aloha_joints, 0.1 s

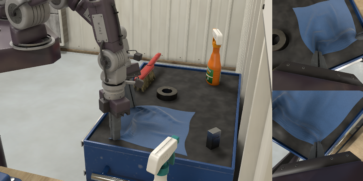R joints 61 53 115 0 12 -65, 222 -482 14, 0 0 -100, 7 -100 0, 2. L joints -57 82 43 11 38 -28, 358 -332 17, 8 -33 -94, -98 -22 0, 3. Torso joints 861. Camera -131 -1294 626, 41 79 -46, 89 -47 0
[-0.999, 1.424, 0.743, 0.187, 0.658, -0.483, 0.03, 1.065, 0.923, 2.000, 0.002, 0.216, -1.141, 0.02, 0.861]

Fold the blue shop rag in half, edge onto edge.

[-1.000, 1.362, 0.801, 0.187, 0.663, -0.482, 0.05, 1.064, 0.856, 2.033, 0.006, 0.251, -1.143, 0.04, 0.860]
